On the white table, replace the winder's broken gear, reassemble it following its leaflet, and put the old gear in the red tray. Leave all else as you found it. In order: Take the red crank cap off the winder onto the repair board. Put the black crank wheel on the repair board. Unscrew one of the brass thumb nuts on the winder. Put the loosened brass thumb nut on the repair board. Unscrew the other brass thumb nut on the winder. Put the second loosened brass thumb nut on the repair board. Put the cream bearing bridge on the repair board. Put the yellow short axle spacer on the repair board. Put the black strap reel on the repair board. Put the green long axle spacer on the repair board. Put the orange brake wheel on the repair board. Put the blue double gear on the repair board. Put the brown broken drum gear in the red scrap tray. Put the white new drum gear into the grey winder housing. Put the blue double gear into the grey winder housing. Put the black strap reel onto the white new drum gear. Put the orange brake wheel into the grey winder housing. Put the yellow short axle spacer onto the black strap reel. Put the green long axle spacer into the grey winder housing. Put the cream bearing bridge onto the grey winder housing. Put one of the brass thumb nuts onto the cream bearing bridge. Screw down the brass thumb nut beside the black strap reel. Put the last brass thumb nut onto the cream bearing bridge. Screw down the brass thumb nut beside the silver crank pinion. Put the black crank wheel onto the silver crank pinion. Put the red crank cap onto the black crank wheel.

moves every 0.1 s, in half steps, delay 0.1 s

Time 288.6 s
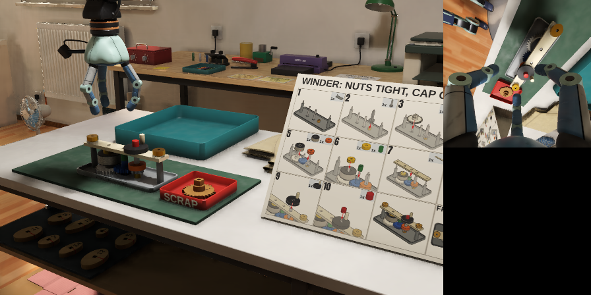C518 R438567531500600500556500583070t500457646i537521647m462521646e399451475

done
